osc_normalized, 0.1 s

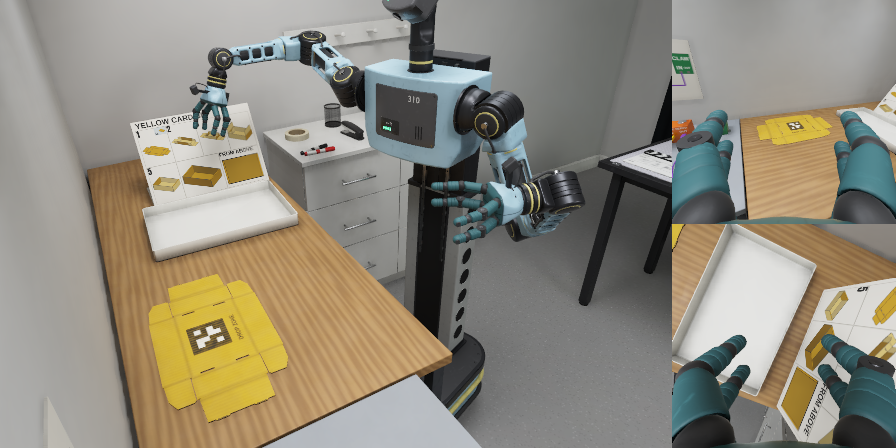R 342 -610 265, 37 -2 -93, 8 -100 5, 76, tips 19 -46 131, 19 46 131, -19 46 131, -19 -47 131. L 412 329 319, 77 -63 -7, -63 -78 5, 112, tips 19 66 131, 19 -66 131, -19 -66 131, -19 66 131. Base. Camera 1106 734 753, -61 -62 -50, -70 72 -4

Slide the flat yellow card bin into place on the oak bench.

[0.074, 0.089, -0.076, -0.040, 0.042, 0.088, -0.37, 0.000, 0.000, 0.000, 0.000, 0.000, 0.000, 0.000, 0.000, 0.000, 0.000, 0.000, 0.000, 0.000, 0.000, 0.000, 0.000, 0.000, 0.000, -1.00, 0.000, 0.000, 0.000, 0.000, 0.000, 0.000, 0.000, 0.000, 0.000, 0.000, 0.000, 0.000, 0.000, 0.000, 0.000]
